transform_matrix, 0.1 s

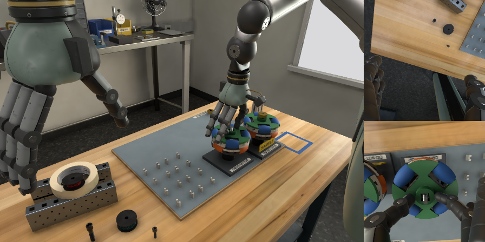R 415 -195 137, 0 1 -100, 25 97 1, 30, tips 0 -24 145, 23 88 141, 0 24 147, -23 78 145. L 430 279 337, 0 0 -100, 0 -100 0, 126, tips 0 76 145, 23 -74 147, 0 -74 147, -23 -74 147. Base. Camera 168 413 513, 51 -71 -49, -81 -58 0
right matrix: -0.967 0.253 -0.001 0.415 0.253 0.967 0.006 -0.195 0.002 0.005 -1.000 0.137; gripper: 0.030; thumb: 0.000 -0.024 0.145; index: 0.023 0.088 0.141; middle: 0.000 0.024 0.147; ring: -0.023 0.078 0.145
left matrix: 1.000 0.001 -0.002 0.430 0.001 -1.000 -0.001 0.279 -0.002 0.001 -1.000 0.337; gripper: 0.126; thumb: 0.000 0.076 0.145; index: 0.023 -0.074 0.147; middle: 0.000 -0.074 0.147; ring: -0.023 -0.074 0.147
base: 0.000 0.000 0.000

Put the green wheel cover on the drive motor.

right matrix: -0.977 0.215 -0.001 0.420 0.215 0.977 0.005 -0.201 0.003 0.005 -1.000 0.155; gripper: 0.034; thumb: 0.000 -0.027 0.145; middle: 0.000 0.027 0.147; ring: -0.023 0.079 0.145
left matrix: 1.000 0.001 -0.002 0.430 0.001 -1.000 -0.001 0.279 -0.002 0.001 -1.000 0.338
